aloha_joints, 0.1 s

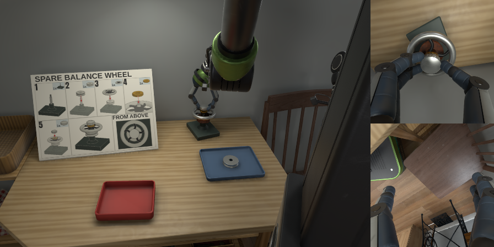R joints -20 38 40 14 -116 22, 566 -21 120, 0 0 -100, 100 0 0, 126, tips 0 -75 146, 12 74 147, -12 74 147. L joints 15 27 59 -39 -85 -89, 594 433 121, 1 -1 -100, -22 98 -1, 26, tips 0 21 144, 12 -21 146, -12 -22 146. Torso joints 721. Base. Camera -331 151 640, 79 31 -53, 37 -93 2
[0.270, 0.474, 1.033, -0.686, -1.485, -1.561, 0.20, 0.000, 0.021, 0.144, 0.012, -0.021, 0.146, -0.012, -0.022, 0.146, -0.346, 0.668, 0.695, 0.243, -2.019, 0.377, 1.00, 0.000, -0.075, 0.146, 0.012, 0.074, 0.147, -0.012, 0.074, 0.147, 0.721, 0.000, 0.000, 0.000]

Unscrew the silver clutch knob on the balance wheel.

[0.289, 0.667, 0.705, -0.569, -1.771, -0.973, 0.09, 0.000, 0.013, 0.141, 0.012, -0.014, 0.144, -0.012, -0.014, 0.144, -0.346, 0.673, 0.684, 0.242, -2.015, 0.376, 1.00, 0.000, -0.075, 0.146, 0.012, 0.074, 0.147, -0.012, 0.074, 0.147, 0.721, 0.000, 0.000, -0.001]
